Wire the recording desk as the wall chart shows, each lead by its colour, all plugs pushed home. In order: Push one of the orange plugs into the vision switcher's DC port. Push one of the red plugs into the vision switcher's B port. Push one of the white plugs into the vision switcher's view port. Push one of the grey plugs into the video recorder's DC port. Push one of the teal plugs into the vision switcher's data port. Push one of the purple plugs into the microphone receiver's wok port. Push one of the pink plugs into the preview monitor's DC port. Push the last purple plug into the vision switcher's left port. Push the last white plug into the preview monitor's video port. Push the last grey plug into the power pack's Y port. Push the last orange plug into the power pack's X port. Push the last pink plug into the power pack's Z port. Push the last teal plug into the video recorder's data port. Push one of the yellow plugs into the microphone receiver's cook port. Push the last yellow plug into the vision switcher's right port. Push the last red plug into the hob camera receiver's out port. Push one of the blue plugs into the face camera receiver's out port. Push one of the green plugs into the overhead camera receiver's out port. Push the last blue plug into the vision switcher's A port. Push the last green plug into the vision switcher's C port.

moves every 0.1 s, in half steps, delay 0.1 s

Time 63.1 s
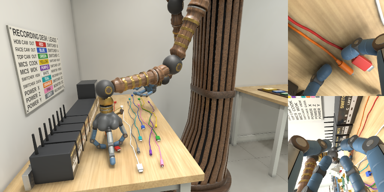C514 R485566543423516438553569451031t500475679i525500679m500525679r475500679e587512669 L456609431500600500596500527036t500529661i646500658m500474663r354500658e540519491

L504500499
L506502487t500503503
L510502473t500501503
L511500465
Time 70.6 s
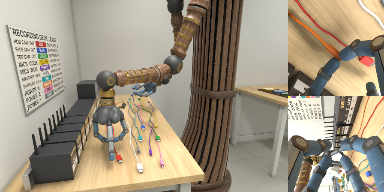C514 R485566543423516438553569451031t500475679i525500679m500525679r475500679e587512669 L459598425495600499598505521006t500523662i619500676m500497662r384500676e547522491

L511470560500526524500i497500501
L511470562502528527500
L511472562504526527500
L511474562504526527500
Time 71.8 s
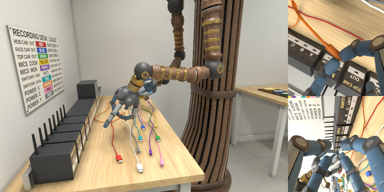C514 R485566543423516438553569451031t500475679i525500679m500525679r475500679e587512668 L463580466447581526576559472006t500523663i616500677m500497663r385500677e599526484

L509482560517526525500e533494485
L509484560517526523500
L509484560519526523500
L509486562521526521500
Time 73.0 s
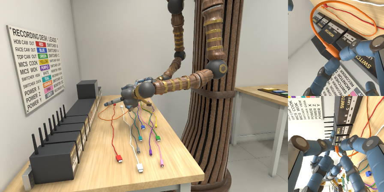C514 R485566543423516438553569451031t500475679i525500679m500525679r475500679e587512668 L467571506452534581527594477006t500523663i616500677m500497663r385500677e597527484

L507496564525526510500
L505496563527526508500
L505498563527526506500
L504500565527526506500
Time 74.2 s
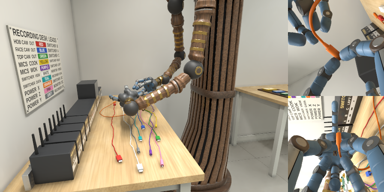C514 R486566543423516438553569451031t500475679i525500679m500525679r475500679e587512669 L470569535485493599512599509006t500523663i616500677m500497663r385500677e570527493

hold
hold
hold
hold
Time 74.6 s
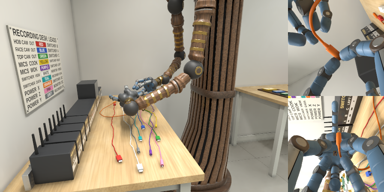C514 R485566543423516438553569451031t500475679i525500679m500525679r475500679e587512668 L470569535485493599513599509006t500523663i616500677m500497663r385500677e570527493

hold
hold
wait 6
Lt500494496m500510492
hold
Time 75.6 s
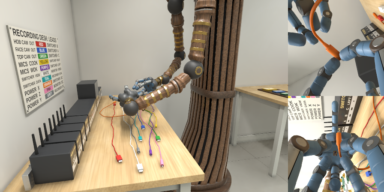C514 R485566543423516438553569451031t500475679i525500679m500525679r475500679e587512668 L470569535485493599513599509006t500523663i616500677m500497663r385500677e570527493

hold
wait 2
Rm500500499
hold
hold
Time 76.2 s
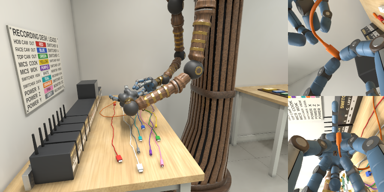C514 R485566543423516438553569451030t500475679i525500679m500525678r475500679e587512668 L470569535485493599513599509006t500523663i616500677m500497663r385500677e570527493

Rm500501501
hold
Rm500500501
hold
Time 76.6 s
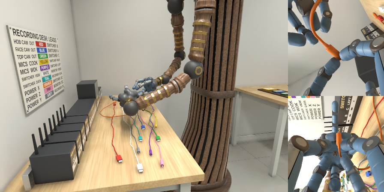C514 R485566543423516438553569451031t500475679i525500679m500525679r475500679e587512668 L470569535485493599513599509006t500523663i616500677m500497663r385500677e570527493

hold
R493504495
R481510489500498500500
R476510484500496500500
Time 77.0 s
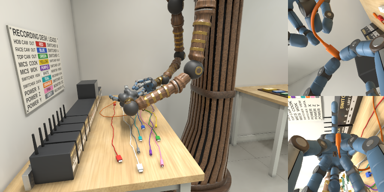C514 R484567542423516438553569451030t500475679i525500679m500525679r475500679e586512668 L470569535485493599513599509006t500523663i616500677m500497663r385500677e570527493

R476508482
R478508483500498500500
R482504483
R484502485
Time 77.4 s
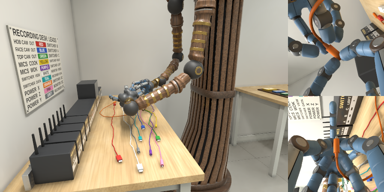C514 R479569539424515436554569452030t500475679i525500679m500525679r475500679e582515665 L470569535485493599513599509006t500523663i616500677m500497663r385500677e570527493

R486502486
R491502493
hold
hold
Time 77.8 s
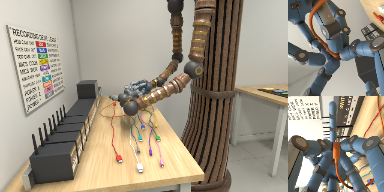C514 R476570536424516436555569452030t500475679i525500679m500525679r475500679e580517661 L470569535485493599513599509006t500523663i616500677m500497663r385500677e570527493

R502498500t500503500i497500500m500497500r503500500
Rt500506500i495500500m500495500r505500500
Ri494500500m500494500r505500500
Rt500506500i494500500m500494500r506500500
Rt500506500i494500500m500494500r506500500
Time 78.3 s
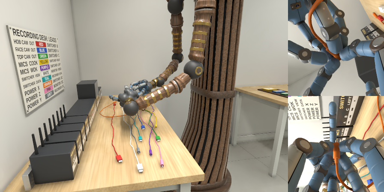C514 R476570536424516436555569452020t500481679i521500679m500520679r479500679e580517661 L470569535485493599513599509006t500523663i616500677m500497663r385500677e570527493

Rt500506500i494500500m500494500r506500500
Rt500506499i493500499m500494499r506500499 L502500500
R502498498t500501499i492500499m500499499r506500499
Rt500505498i493500497m500493497r505500498
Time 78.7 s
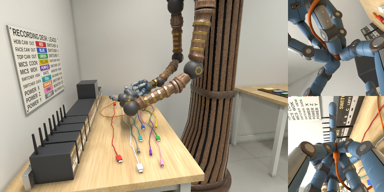C514 R476570536424516437554569452012t500485680i517500681m500517681r485500680e580517661 L470569535484493599513599509006t500523663i616500677m500497663r385500677e570527493

Rt500509495i488500493m500487493r511500494
Rt500512493i482500489m500482490r516500490
Rt500513493i481500489m500481490r516500490
hold
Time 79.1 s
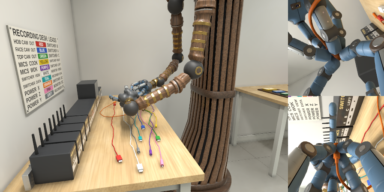C514 R476570536424516437554569452009t500487679i516500680m501515680r487500679e581517661 L470569534484493599513599509006t500523662i616500677m500497663r385500677e570527493

Rt500512494
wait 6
Lt500497499m500505496
Lt500499500m500501500
Lt500501500m500499499
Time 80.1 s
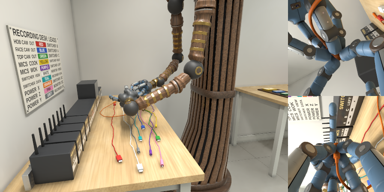C514 R476570537424516437554569452009t500487679i516500680m501515680r487500679e581517661 L470569534484493599513599509006t500523663i616500677m500497663r385500677e570527493

Lt500502500m500498499
Lt500503500m500497499
Lt500504500m500496500
Lt500510501i512500494m500486501r487500493
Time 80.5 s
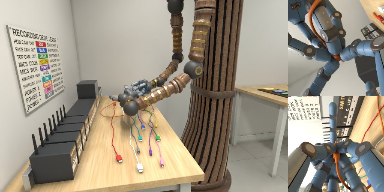C514 R476570536424516437554569452008t500487679i516499680m501515680r487500679e581517661 L470569535484493599513599509009t500524662i616500677m500495661r385500677e570527493

Lt500510501i520500489m500482501r481500489
Lt500509502i520500488m500482502r477500486
Lt500502501i516500489m499487501r482500488
Lt500496500i511500491m500497501r488500491
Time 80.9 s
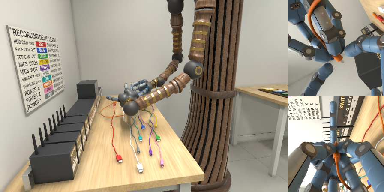C514 R476570536424516436554569452008t500487679i515500680m501515680r487500679e580517661 L470569535485493599513599509038t500535663i635500666m500477662r363500665e570527493

Lt500494500i508500494m500501500
Lt500494500i505500496r498500498
Lt500495500m500502500r498500498
Lt500495499r497500497
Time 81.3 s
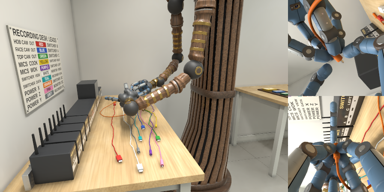C514 R476570536424516436554569452008t500487680i515499680m501515680r487500679e580517661 L470569535485493599513599509033t500529664i646500658m500476663r357500660e570527493

Lr496500496
Lt500496499
hold
Lr496500496
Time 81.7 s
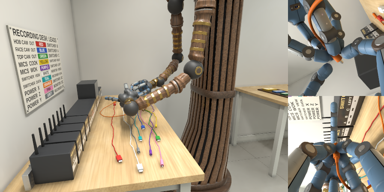C514 R476569536424515436554569452008t500487680i515498680m501514680r487500679e580517661 L470569535485494599513599508030t500527664i646500658m500477663r357500660e570527493

Lt500497498
L503498492t500501498m500497500
L506498477t500502498
R504514501504502501500 L508500457m500497500r495500496
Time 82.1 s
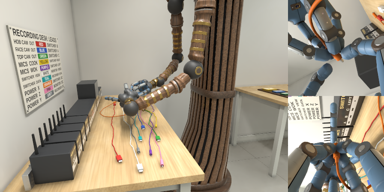C514 R476570536424516436554569452008t500487680i515499680m501515680r487500679e580517661 L470569533484493599512599509031t500526662i646500658m500476663r357500660e570527493

R508538501512502502500 L513504439496498499500t500501500
R506558501522504503500 L518506422488494498500t500499501r497500497
R502564500529506506500 L526506411476490496500t500498501
R492558497535506509500 L530504405470488496500r501500500
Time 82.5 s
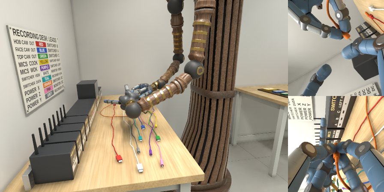C514 R476579537422521441552575459008t500487680i515499680m501515680r487500679e582518658 L473570519481500598514599503034t500527662i646500658m500474663r353500657e570527491

R485544494537506512500 L530502407468486495500
R473528490535504511500 L527502415469486493500
R468518487535504511500 L524500423469486491500r499500500
R462510486535502511500 L519500430469486491500r500500501e545498484
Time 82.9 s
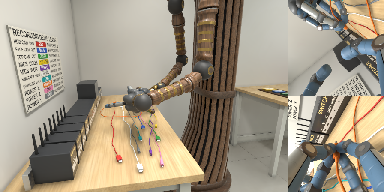C514 R472588535418528450543588479008t500487680i515499680m501514680r487500679e587522645 L478572499472525593519596480033t500526663i646500658m500474663r355500657e582528488

R457502488537502512500 L515500438469486491500r500500501e543498484
R455498489537500512500 L510500445469484489500
R453494493537500512500 L506502448470484487500
R452490499537500512500 L501504456470484487500
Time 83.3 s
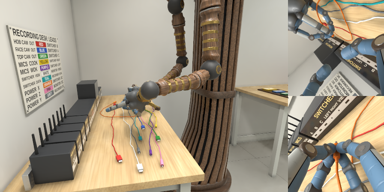C514 R461589532415533459534594504008t500487680i515499680m501514680r487500679e585525634 L481573484465548580530587461033t500526663i646500658m500474663r355500659e591528485

R449490504537498510500 L494504461472482488500
R448492512535498509500 L491504466472482488500
R449492519535498509500 L489506468472482488500
R449496527537498508500 L488506470471480490500
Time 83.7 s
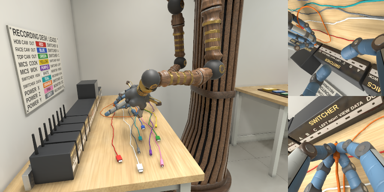C514 R448587535412536468526591533008t500487680i515499680m501514680r487500679e578527628 L479576474461569561546572447033t500526663i646500658m500474663r356500659e596527484

R451498533537498508500 L488506474473478490500
R453502544537498508500 L489506478473476488500
R454504550536498505500 L493506479475476488500
R457506556536500503500 L497506481475476490500
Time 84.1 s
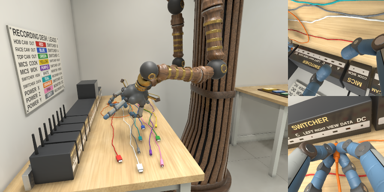C514 R439588542411539476521581555008t500487680i515499680m501514680r487500679e575527625 L476578468459581541559558444033t500526663i646500658m500474663r356500659e598527484

R459510561538500504500 L503504482475474492500
R460516553532498503500 L509502481477472494500
R459526532518500501500 L515500482479472495500
R463528515508500499500 L519498483478470497500
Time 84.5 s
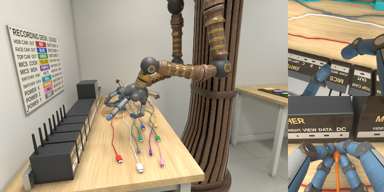C514 R428592554410542486519565573008t500487680i515499680m501514680r487500679e570528622 L477579462459590515575543450033t500526663i646500658m500474663r356500659e605525483

R473522504 L523496483480470497500
R486512500 L524492487484474500500
L519490495488480502500
R502500500 L514494498492488501500
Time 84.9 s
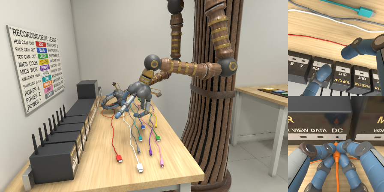C514 R423596554411542486519564574008t500487680i515499680m501514680r487500679e567528619 L481578458458591497584537460033t500526663i646500658m500474663r356500659e611524482

hold
hold
hold
hold
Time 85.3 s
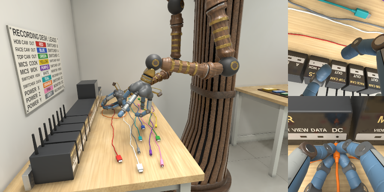C514 R424596554411543486519564574008t500487680i515499680m501515680r487500679e567528619 L482578458458591494585537462033t500526663i646500658m500474663r356500659e613523483

hold
R502496502 L504496503
hold
R502498502 L502498502
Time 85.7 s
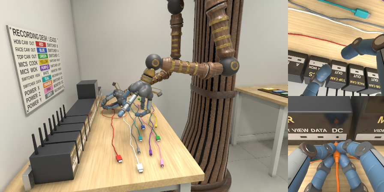C514 R424595554411543486519564574008t500487680i515499680m501515680r487500679e567528619 L482578458458591494585537462033t500526663i646500658m500474663r356500659e613523482

hold
hold
R494504501501502504500
R486508500501504506500
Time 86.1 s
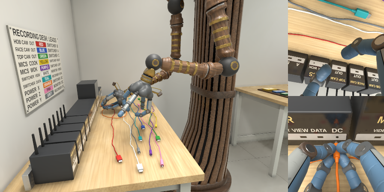C514 R423596555410542487519564575008t500487680i515499680m501515680r487500679e566528618 L482578458458591494585537462033t500526663i646500658m500474663r356500659e613523482

R482510499499504506500
R482508499499504504500
R490504500
R498500502500502502500
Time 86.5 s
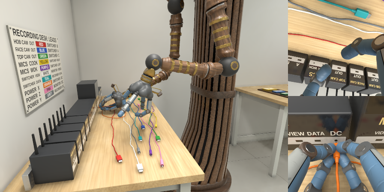C514 R419598554409539489519565574008t500487680i515499680m501514680r487500679e563528615 L482578458458591494585536462033t500526663i646500658m500474663r356500659e613523482

hold
hold
R500498500
R498500498
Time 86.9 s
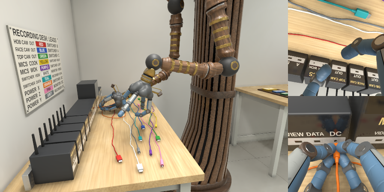C514 R419598554408538490519565574008t500487680i515499680m501514680r487500679e563528614 L482578458458591494585537462033t500526663i646500658m500474663r356500659e613523482

R496504499498498500500
R496506501
R496504501
hold
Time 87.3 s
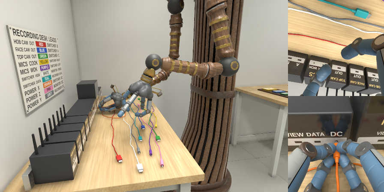C514 R418599554408538489518565573008t500487680i515499680m501514680r487500679e562528614 L482578458458591494585537462033t500526663i646500658m500474663r356500659e613523482

R498498502500500498500
hold
R498498500
hold
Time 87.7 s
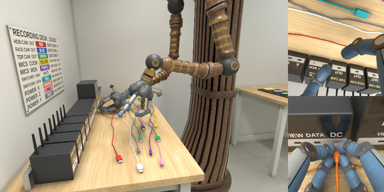C514 R417599554409539489519565573008t500487680i515499680m501515680r487500678e562528613 L482578458458591494585537462033t500526663i646500658m500474663r356500659e613523482

hold
R496500501t500514492i480500488m499480488r518500490
R494500501t500517490i475500484m499475484r522500486
R492498501t500518489i474500483r523500485
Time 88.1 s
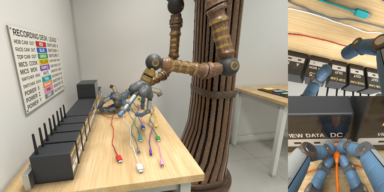C514 R417599554409539489519565574008t500487679i515499680m501515680r487500678e561528613 L482578458458591494585537462033t500526663i646500658m500474663r356500659e613523483

R490498500m499474483
R488500500
R486500498m499474484
R484500498t500517490
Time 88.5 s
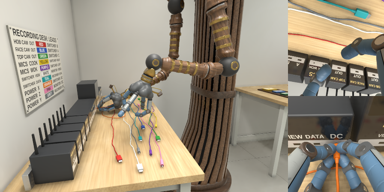C514 R416599554409539489519565574007t500488679i515500680m501514679r487500678e561528612 L482578458458591494585537462033t500526663i646500658m500474663r356500659e613523483

R484500500
R484500500
hold
hold
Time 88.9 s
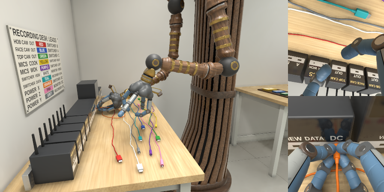C514 R415599553409539489519565574007t500488679i514500679m501515680r487500678e560528611 L482578458458591494585537462033t500526663i646500658m500474663r356500659e613523483

R498498500t500514492i479500487m500478486r519500488
R506498501t500512493i482500489m500481488r516500490
R506498501t500511494i484500491m499483490r514500492
Rt500508496i488500493m499487493r510500494
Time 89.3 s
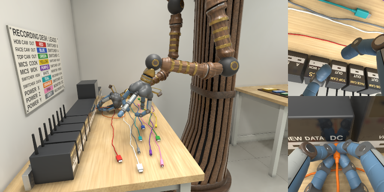C514 R415599553409539489519565573008t500488679i515500680m501515680r487500678e560528612 L482578458458591494585536462033t500526663i646500658m500474663r356500659e613523483

R504498501t500503499i496500498m500495498r504500498
R502498500t500500499i500500499m500501500r499500500
Rt500499500i501500500
Rt500498499i501500499m500501499r499500499
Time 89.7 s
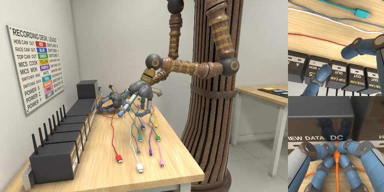C514 R415599553409539489519565574012t500486680i517500680m501517680r485500679e560528612 L482578458458591494585537462033t500526663i646500658m500474663r356500659e613523482

Rt500498499i502500499m500502499r498500499
Rt500494499i505500499m500505499r494500499
R504496503t500492500i507500499m499508499r491500500
R508494503i505500500m499505500r493500501
R514492502
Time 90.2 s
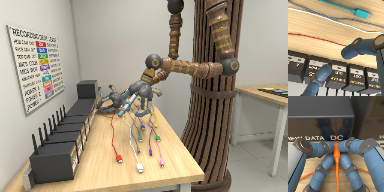C514 R416599553409539489519565574022t500480679i521500679m501521679r480500678e560528612 L482578458458591494585537462033t500526663i646500658m500474663r356500659e613523482

R518488503r499500501
R523484506
R525482506
R518488503
